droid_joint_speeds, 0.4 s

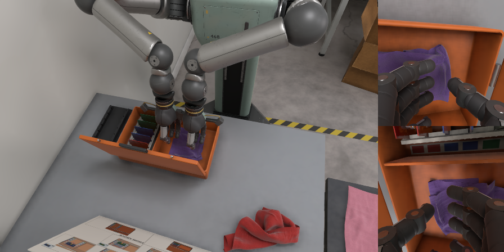R joints 126 30 -122 117 -61 7 -7, 531 -132 99, 25 4 -97, -97 -1 -25, 16, tips 0 -17 145, 23 16 147, 0 16 147, -23 16 147. L joints 122 2 -116 99 -62 14 7, 531 -38 97, 24 0 -97, 97 1 24, 16, tips 0 17 145, 23 -16 146, 0 -16 147, -23 -16 146. Torso joints 591. Base. Camera 959 146 896, -51 -23 -83, -29 95 -9

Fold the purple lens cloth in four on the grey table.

[-0.15, 0.06, -0.07, 0.17, 0.12, -0.47, 0.07, 0.87, 0.000, 0.000, 0.000, 0.000, 0.000, 0.000, 0.000, 0.000, 0.000, 0.000, 0.000, 0.000, -0.11, -0.07, -0.08, 0.13, 0.04, -0.39, 0.17, 0.88, 0.000, 0.000, 0.000, 0.000, 0.000, 0.000, 0.000, 0.000, 0.000, 0.000, 0.000, 0.000, 0.000, 0.000, 0.000, 0.000]
